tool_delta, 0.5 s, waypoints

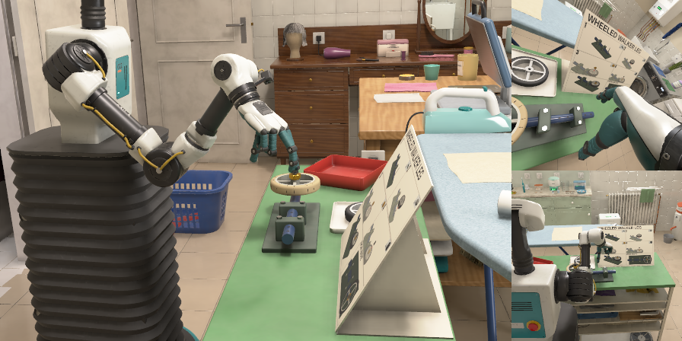R 21 399 1403, 0 100 0, 74 0 -68, 96, tips 15 -12 123, 23 106 124, 6 106 125, -10 40 66, -21 39 60. Base. Camera 588, -1 29 96, 100 4 0

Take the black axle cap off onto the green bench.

R500500500500500500500t500500500i499500500m499500500r500500500l501499500 B498614531
